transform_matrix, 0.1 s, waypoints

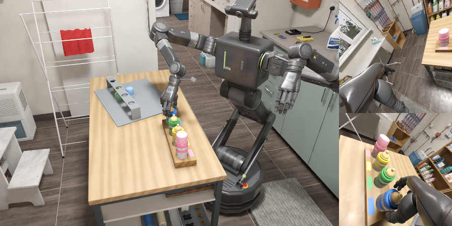R 486 -117 121, -1 -1 -100, 97 25 -1, 70, tips 15 4 124, 24 89 125, 6 89 125, -10 41 66, -21 39 60. L 350 396 317, 0 0 -100, -97 -24 0, 96, tips 15 12 123, 21 -106 124, 4 -106 125, -13 -107 122, -28 -104 102. Base. Camera 1399 759 950, -60 -58 -55, -69 72 -2
right matrix: -0.250 0.968 -0.007 0.486 0.968 0.250 -0.010 -0.117 -0.008 -0.009 -1.000 0.121; gripper: 0.070; thumb: 0.015 0.004 0.124; index: 0.024 0.089 0.125; middle: 0.006 0.089 0.125; ring: -0.010 0.041 0.066; little: -0.021 0.039 0.060
left matrix: 0.245 -0.970 0.003 0.350 -0.970 -0.245 -0.002 0.396 0.002 -0.002 -1.000 0.317; gripper: 0.096; thumb: 0.015 0.012 0.123; index: 0.021 -0.106 0.124; middle: 0.004 -0.106 0.125; ring: -0.013 -0.107 0.122; little: -0.028 -0.104 0.102
base: 0.000 0.000 0.000

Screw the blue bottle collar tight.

right matrix: -0.598 0.801 0.004 0.488 0.801 0.598 0.002 -0.117 -0.001 0.005 -1.000 0.121; gripper: 0.071; thumb: 0.015 0.004 0.125
left matrix: 0.240 -0.971 0.002 0.350 -0.971 -0.240 -0.002 0.396 0.003 -0.001 -1.000 0.317
